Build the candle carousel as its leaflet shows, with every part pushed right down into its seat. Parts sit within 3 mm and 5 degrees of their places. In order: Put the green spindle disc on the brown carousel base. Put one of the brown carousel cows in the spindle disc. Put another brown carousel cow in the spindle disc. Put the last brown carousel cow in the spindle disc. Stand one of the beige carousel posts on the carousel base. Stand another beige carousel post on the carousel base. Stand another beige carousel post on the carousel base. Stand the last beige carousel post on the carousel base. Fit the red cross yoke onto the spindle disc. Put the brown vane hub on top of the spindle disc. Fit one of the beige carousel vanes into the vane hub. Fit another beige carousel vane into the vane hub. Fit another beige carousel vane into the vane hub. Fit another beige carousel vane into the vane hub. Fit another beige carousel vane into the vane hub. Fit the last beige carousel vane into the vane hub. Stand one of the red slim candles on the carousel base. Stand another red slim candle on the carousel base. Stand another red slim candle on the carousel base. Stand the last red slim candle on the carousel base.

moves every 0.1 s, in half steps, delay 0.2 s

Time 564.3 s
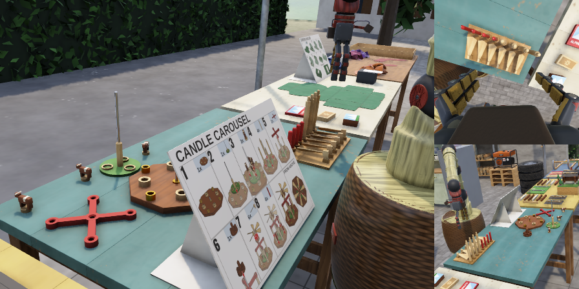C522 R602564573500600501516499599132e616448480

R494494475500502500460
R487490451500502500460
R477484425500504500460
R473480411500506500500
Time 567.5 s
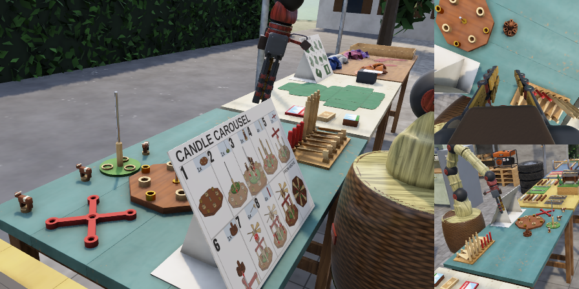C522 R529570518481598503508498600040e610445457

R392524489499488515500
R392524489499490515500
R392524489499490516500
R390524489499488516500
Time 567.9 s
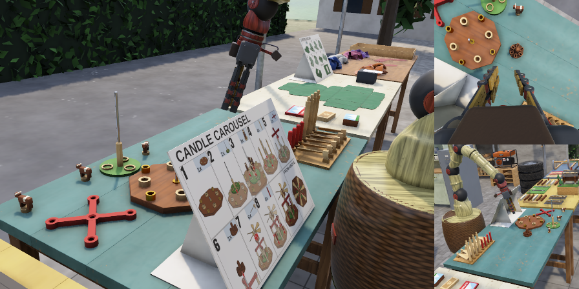C522 R507575516473596501500499600040e597449464

R392524489499488515500
R392524489499488515500
R390524489499488515500
R392524489499490516500
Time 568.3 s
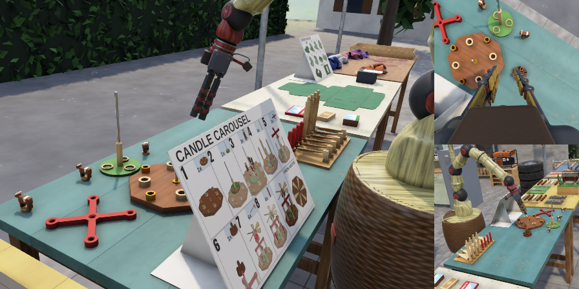C522 R485581514465594498492499600040e584455470

R392526489499490516500
R394530488497488514500
R397536487497488514500
R401540488497490514500
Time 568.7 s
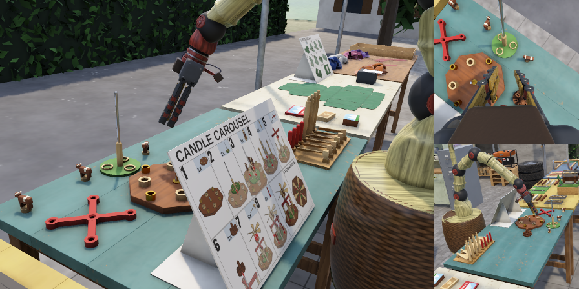C522 R463587512457590494485499599040e570463474

R413542488497490514500
R430540489498492512500
R452538492499494510500
R468530494499496508500
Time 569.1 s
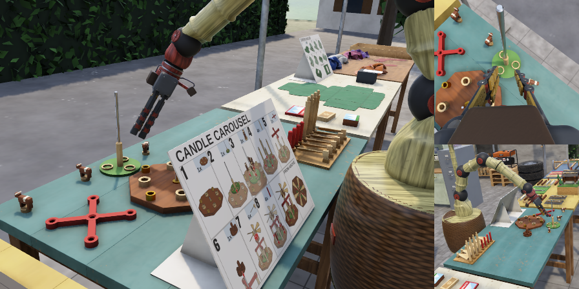C522 R443596509452587489477500597040e556475478

R484516497
hold
hold
R503496499
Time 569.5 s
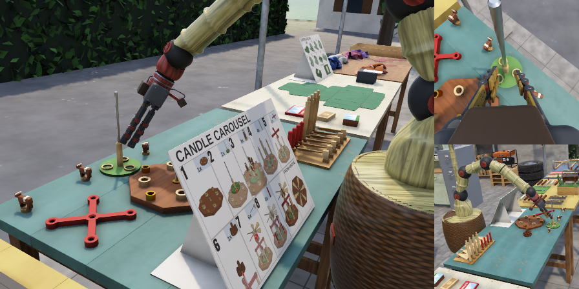C522 R437601508449585487475500597040e551482480

hold
hold
R503496499
R503494499
R503492497
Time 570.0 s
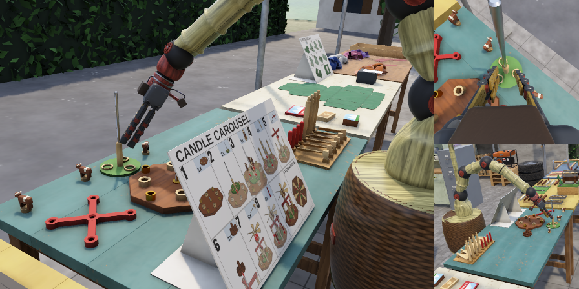C522 R437601508448585487475500597040e551482480

hold
R503496499
hold
hold
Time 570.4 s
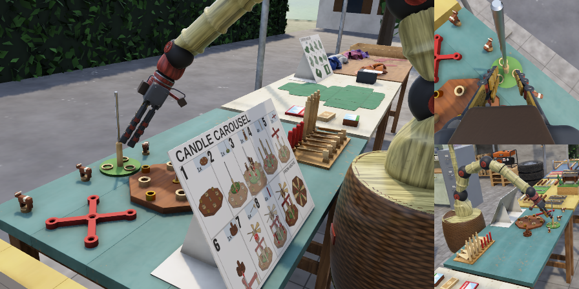C522 R437601508448585487475500597040e551482479

R493510496
R482522490
R477536488500498500500
R476536490499498502460
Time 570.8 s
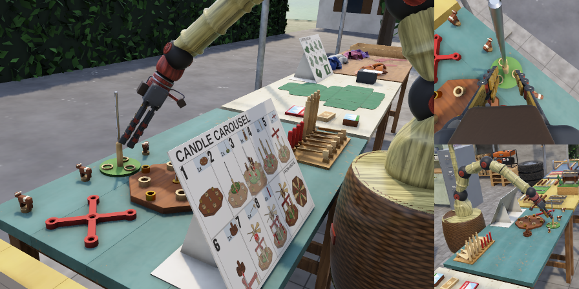C522 R436602507448585487475500597040e550482480

R483530494
R489520496
R494506498
hold
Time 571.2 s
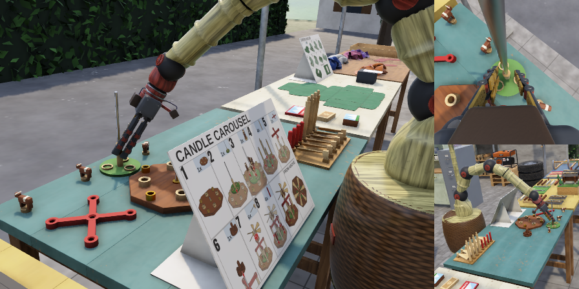C522 R431610506448584486474500597040e545489480

hold
R503496499
hold
hold
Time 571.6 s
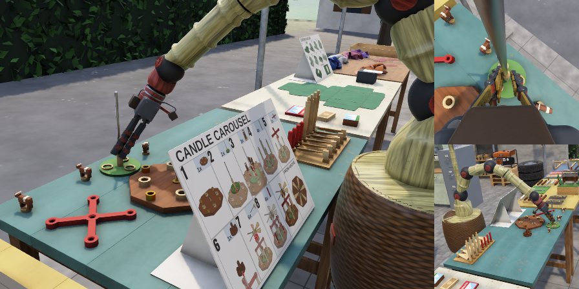C522 R431611506448584486474500597018e544490480

hold
hold
R503478497500496500500
R506460496500492500500
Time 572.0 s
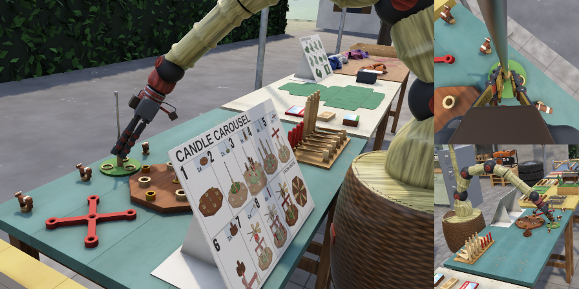C522 R431611506448584486474500597017e544490480

R518444489500480500500
R536446480500470500500
R547452472500464500500
R556460466498462499500
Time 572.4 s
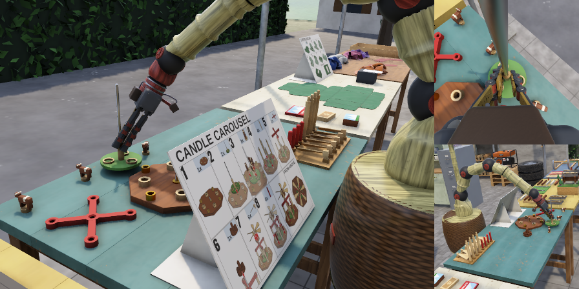C522 R433604504450584482465500594017e546487480

R559470461498460499500
R562474459498460499500
R562478459500460500500
R564480460501460498500
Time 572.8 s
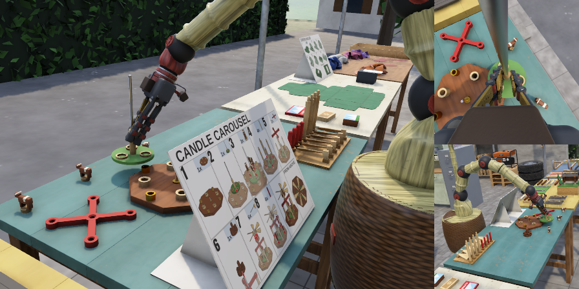C522 R444597497456584469442499582017e553481480

R564482458499460497500
R566484459498460499500
R566486459498460499500
R566486459498460499500
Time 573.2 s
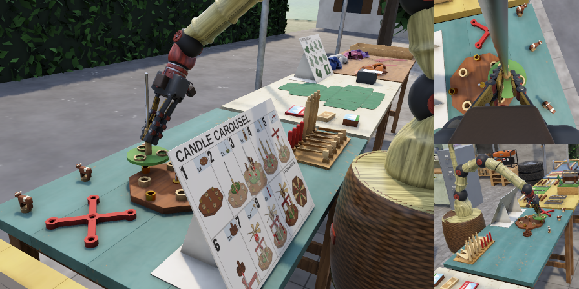C522 R456593490466585459422499563017e557477478

R564492458499460497500
R561498461498462499500
R551508468498468499500
R537514478500476500500
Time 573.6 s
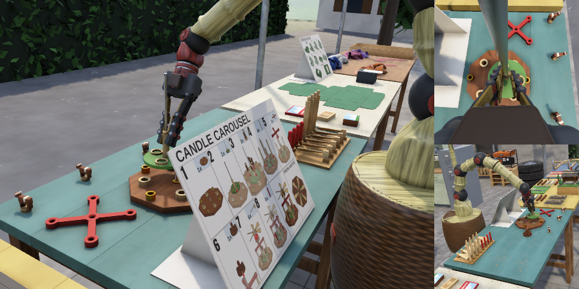C522 R469592482478584451408500540017e561474477

R519510487501486498500
hold
hold
hold
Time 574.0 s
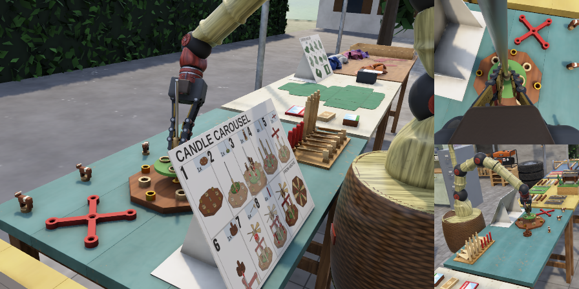C522 R475595478486585448404500526017e561474476

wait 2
R502502501499500502500
R502508501
R502510501
R500508500501498503500
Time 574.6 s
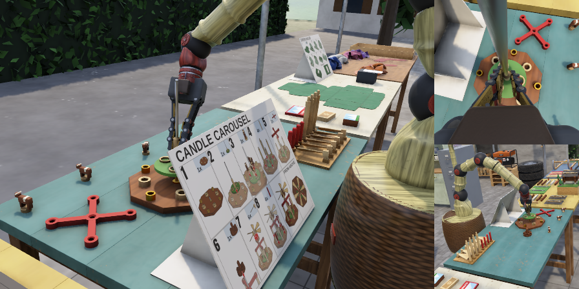C522 R475595478486584448404500526017e561474476

R500508500
R503510499
R503512499
R503516499
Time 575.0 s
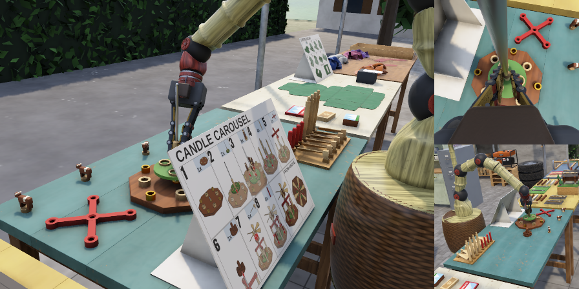C522 R475597478485584448403499525017e560476477

R503524499
R503532499
R501522498
R503514499
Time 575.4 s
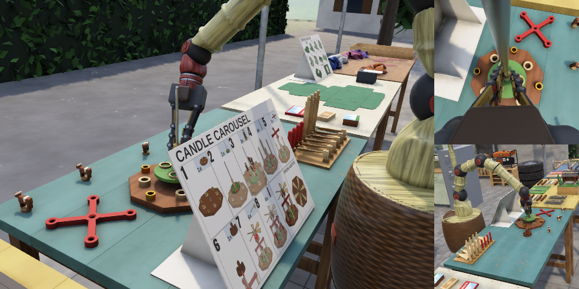C522 R475600478485584448403499525017e559478477

R503512499
R503510499
hold
hold
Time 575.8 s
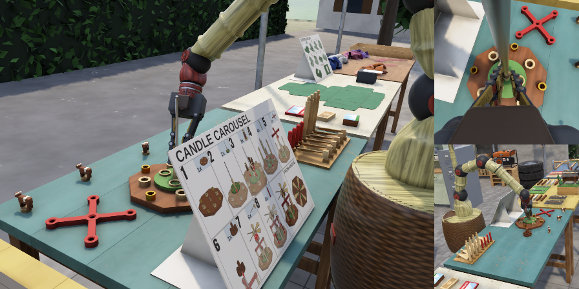C522 R475605478485584448403499525017e557480478

R502502501500500500515
R502500501
R503498499
hold
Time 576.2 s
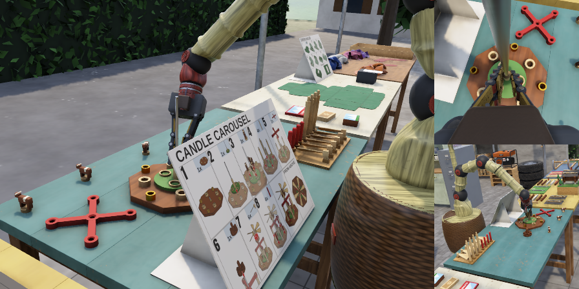C522 R475605478485584448403499525017e557480478

hold
hold
hold
hold
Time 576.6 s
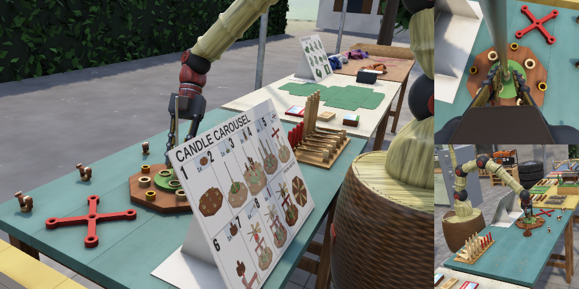C522 R475605478485584448403499526032e557480478

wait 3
R504476512
R508454526
R513428542503498499500
R515420551505496497500
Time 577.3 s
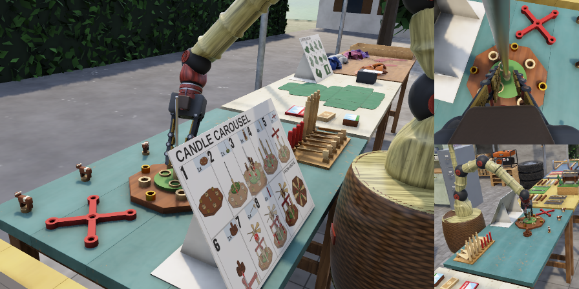C522 R475604479485584448403499525032e558479478

R494436568509494497500
R473466582509492497500
R453496592509492497500
R443510597509494497500
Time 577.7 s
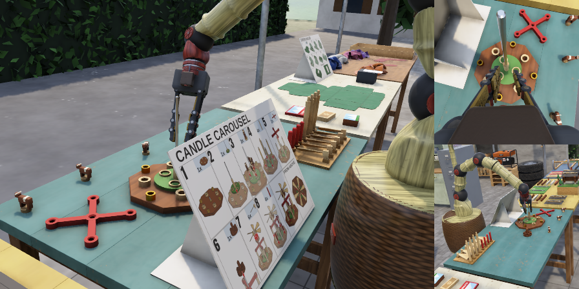C522 R476590489487586451403498523032e562474480

R443512597509494497500
R444512597511492499500
R444512597511492499500
R441516594511494499500
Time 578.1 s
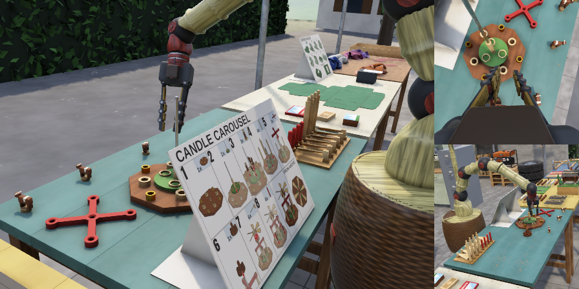C522 R465591509492589456402500518032e552484489

R440524592511494499500
R442532586510494501500
R451542570510494501500
R460548550510496501500
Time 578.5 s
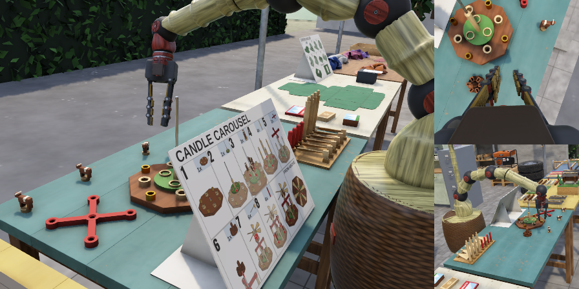C522 R454594528495592461401501513032e541501499

R476548522508496501500
R489540501
R499524491
hold
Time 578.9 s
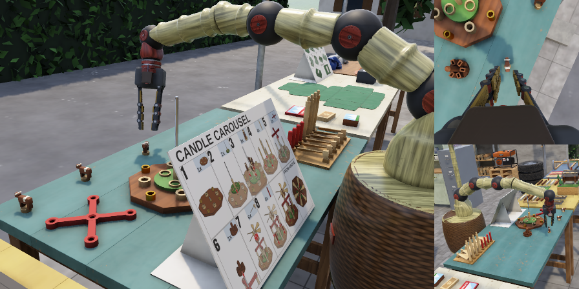C522 R445604540498594466400501509032e533520505

hold
hold
hold
hold
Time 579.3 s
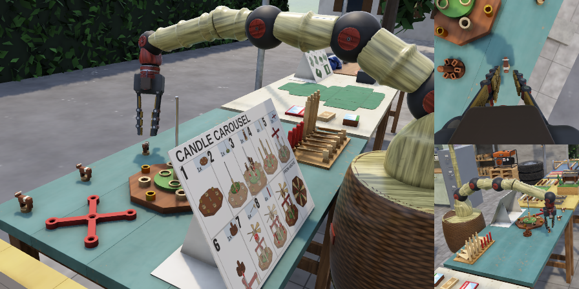C522 R444607539497594467400500509032e533521505

hold
R506494496
hold
hold
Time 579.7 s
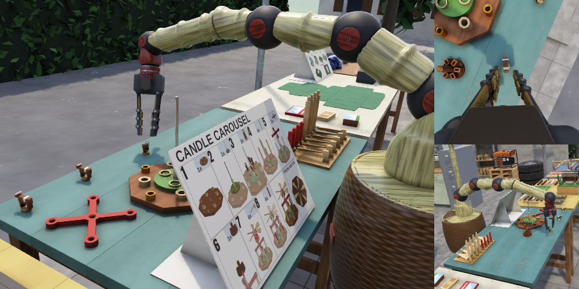C522 R444608539497594467400500509032e533521505

R504496495
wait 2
R503516491502498501500
R504534482502498501468
R503542478
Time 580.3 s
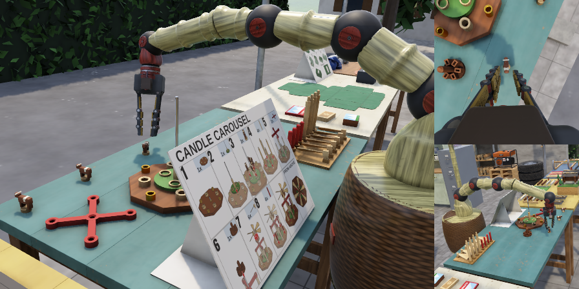C522 R445608539497594467400500509032e533520505

R499532483
R501518490
hold
hold
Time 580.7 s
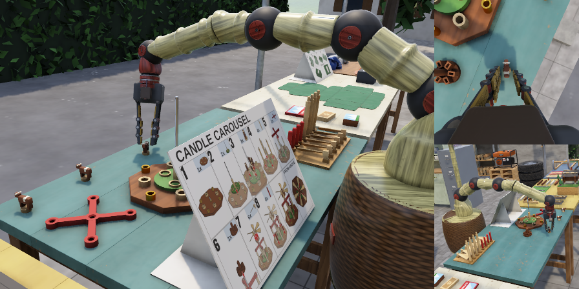C522 R444615536497595467400500508032e532522503

hold
hold
hold
hold
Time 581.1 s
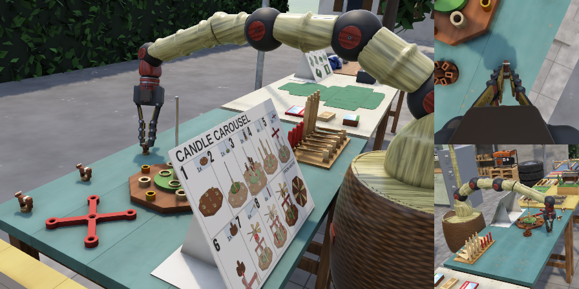C522 R444616536497595468400500508014e532522503

hold
R505474491502502501500
R511450480502506501500
R524434453502512501500
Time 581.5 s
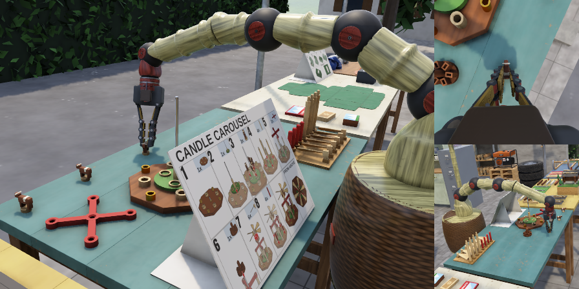C522 R444616536497595467400500508013e532522503

R542440425500518500500
R550448407500522500500
R554454402498522499500
R552460399498522499500
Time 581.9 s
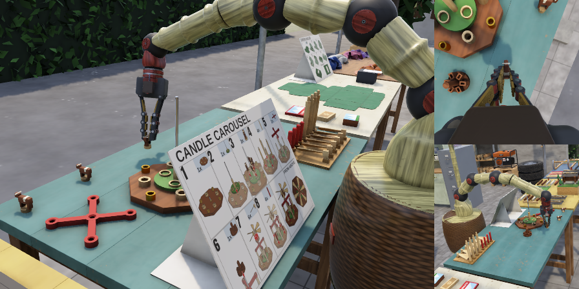C522 R448607528494595469401499516013e538505497

R553464398498522499500
R554470396499522497500
R554478396499522497500
R544498407498520499500
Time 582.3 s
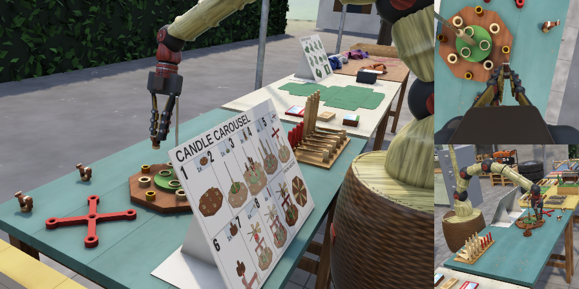C522 R459599508488595470405498532013e550485484

R532520422498518499500
R516536446498514499500
R504536468498510499500
R501524485498506499500
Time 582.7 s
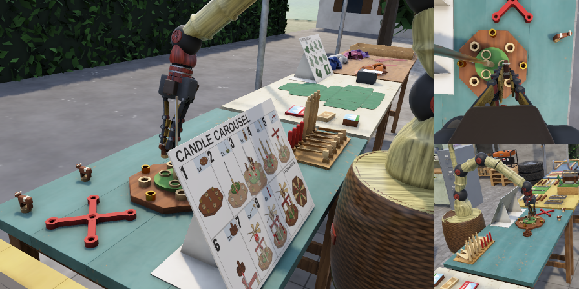C522 R468599489484595472411498545013e559475474

Re482492504
Re485488506
hold
hold
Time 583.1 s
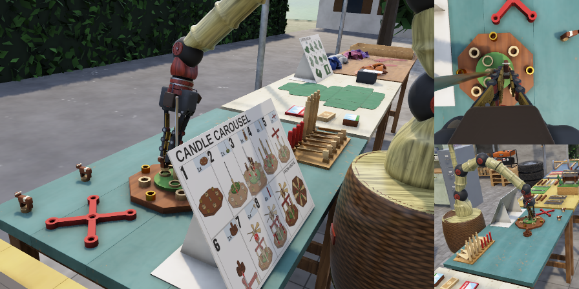C522 R468604485483594472413499550013e558475472

hold
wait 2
R501498503
hold
hold
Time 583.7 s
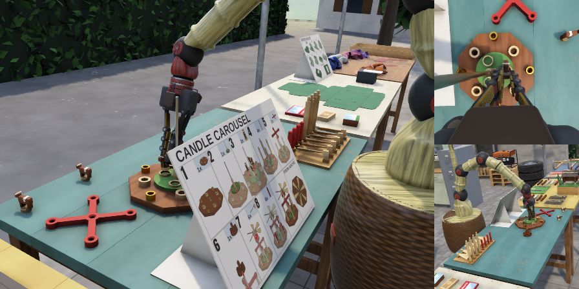C522 R468604485483594472413499550013e557474473

hold
hold
R503502499502500501500
R503510499
R503512499
